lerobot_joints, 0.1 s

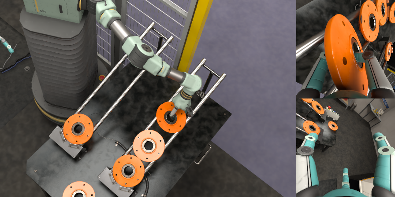R joints 92 57 -56 138 -131 83 -77, 473 -123 554, 69 52 -49, 68 -71 19, 142, tips 0 -82 147, 71 41 147, -71 41 147. L joints 97 42 119 56 -63 -97 83, 415 699 226, 38 -22 -90, 79 -43 43, 0, tips 0 -1 133, 8 -6 147, -6 -8 146. Torso joints 406. Base. Camera 1279 578 2052, -45 -1 -89, -19 98 9
{"right_j1.pos": 92.1, "right_j2.pos": 57.1, "right_j3.pos": -56.4, "right_j4.pos": 138.2, "right_j5.pos": -130.8, "right_j6.pos": 82.8, "right_j7.pos": -77.3, "right_grip.pos": 100, "right_thumb_x.pos": 0.0, "right_thumb_y.pos": -81.9, "right_thumb_z.pos": 146.7, "right_index_x.pos": 70.8, "right_index_y.pos": 40.8, "right_index_z.pos": 146.7, "right_middle_x.pos": -70.8, "right_middle_y.pos": 40.8, "right_middle_z.pos": 146.7, "left_j1.pos": 97.2, "left_j2.pos": 42.0, "left_j3.pos": 118.5, "left_j4.pos": 55.6, "left_j5.pos": -62.9, "left_j6.pos": -96.8, "left_j7.pos": 83.1, "left_grip.pos": 0, "left_thumb_x.pos": 0.0, "left_thumb_y.pos": -0.7, "left_thumb_z.pos": 133.3, "left_index_x.pos": 8.4, "left_index_y.pos": -6.2, "left_index_z.pos": 147.1, "left_middle_x.pos": -6.2, "left_middle_y.pos": -7.6, "left_middle_z.pos": 145.5, "t1.pos": 405.5, "forward.pos": 0.0, "left.pos": 0.0, "turn_left.pos": 0.0}

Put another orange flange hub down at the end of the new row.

{"right_j1.pos": 91.9, "right_j2.pos": 57.4, "right_j3.pos": -56.2, "right_j4.pos": 138.4, "right_j5.pos": -130.7, "right_j6.pos": 82.6, "right_j7.pos": -77.3, "right_grip.pos": 100, "right_thumb_x.pos": 0.0, "right_thumb_y.pos": -81.8, "right_thumb_z.pos": 146.7, "right_index_x.pos": 70.7, "right_index_y.pos": 40.7, "right_index_z.pos": 146.8, "right_middle_x.pos": -70.7, "right_middle_y.pos": 40.7, "right_middle_z.pos": 146.8, "left_j1.pos": 94.9, "left_j2.pos": 43.1, "left_j3.pos": 120.2, "left_j4.pos": 55.4, "left_j5.pos": -61.3, "left_j6.pos": -96.1, "left_j7.pos": 80.8, "left_grip.pos": 2, "left_thumb_x.pos": 0.0, "left_thumb_y.pos": -11.1, "left_thumb_z.pos": 124.9, "left_index_x.pos": 3.4, "left_index_y.pos": 8.6, "left_index_z.pos": 141.4, "left_middle_x.pos": -1.9, "left_middle_y.pos": 8.0, "left_middle_z.pos": 139.9, "t1.pos": 406.0, "forward.pos": 0.0, "left.pos": 0.0, "turn_left.pos": 0.0}
